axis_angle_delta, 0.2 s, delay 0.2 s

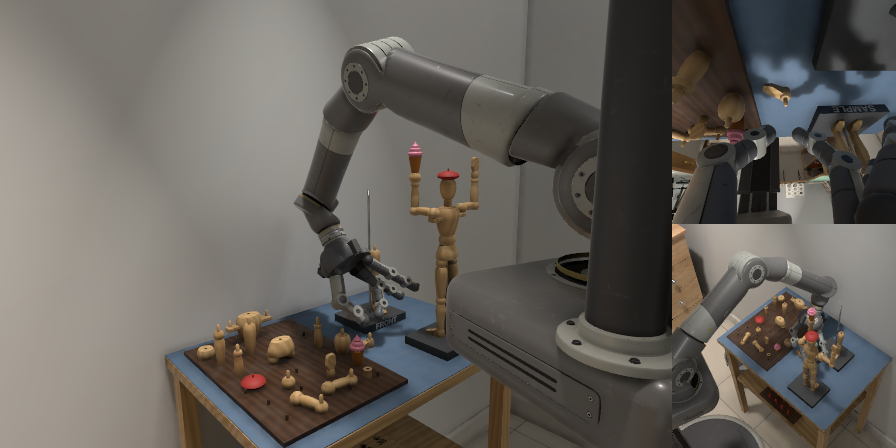R 559 69 81, -53 -22 -82, 28 -96 8, 21, tips 0 -23 176, 30 125 157, 0 21 178, -30 125 157. Camera -278 472 454, 91 -36 -19, -37 -93 -3

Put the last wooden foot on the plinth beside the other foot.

position: 1.2 -0.3 -0.9; rotation: -0.01 0.09 -1.00 3.4; gripper: 2.1; thumb: 0.0 0.0 0.0; index: 0.0 0.0 0.0; middle: 0.0 0.0 0.0; ring: 0.0 0.0 0.0
